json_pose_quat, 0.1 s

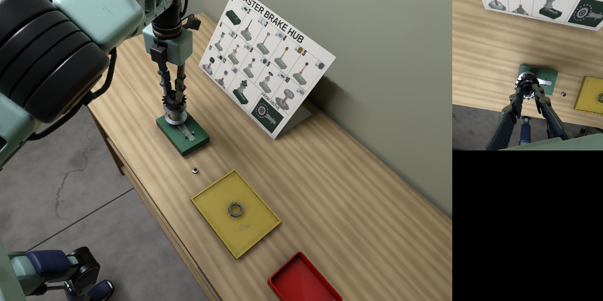R 592 190 1016, 0 1 -100, 41 -91 -1, 25. Base. Camera 317 -296 1573, 40 37 -84, 77 -64 8
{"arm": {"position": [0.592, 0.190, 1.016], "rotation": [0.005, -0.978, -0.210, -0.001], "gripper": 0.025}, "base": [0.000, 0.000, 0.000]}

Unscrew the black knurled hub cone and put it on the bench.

{"arm": {"position": [0.592, 0.189, 1.018], "rotation": [0.003, -0.978, -0.206, -0.002], "gripper": 0.000}}
